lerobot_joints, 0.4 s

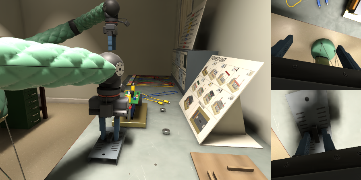R joints 104 48 -104 109 -83 83 -28, 745 -210 837, 0 0 -100, 100 -5 0, 30. L joints 132 56 -111 110 116 -96 51, 672 309 1092, 0 1 -100, 0 -100 -1, 110. Torso joints 473. Camera 841 -711 1107, -4 97 -24, 100 4 1
{"right_j1.pos": 103.6, "right_j2.pos": 47.7, "right_j3.pos": -104.3, "right_j4.pos": 108.7, "right_j5.pos": -83.0, "right_j6.pos": 83.0, "right_j7.pos": -27.6, "right_grip.pos": 27, "left_j1.pos": 132.3, "left_j2.pos": 55.9, "left_j3.pos": -111.2, "left_j4.pos": 110.1, "left_j5.pos": 115.6, "left_j6.pos": -96.3, "left_j7.pos": 51.1, "left_grip.pos": 100, "t1.pos": 473.2}

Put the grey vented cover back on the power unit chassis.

{"right_j1.pos": 103.5, "right_j2.pos": 47.7, "right_j3.pos": -104.3, "right_j4.pos": 108.7, "right_j5.pos": -83.1, "right_j6.pos": 82.9, "right_j7.pos": -27.1, "right_grip.pos": 0, "left_j1.pos": 132.3, "left_j2.pos": 55.9, "left_j3.pos": -111.2, "left_j4.pos": 110.1, "left_j5.pos": 115.6, "left_j6.pos": -96.3, "left_j7.pos": 51.1, "left_grip.pos": 100, "t1.pos": 473.2}
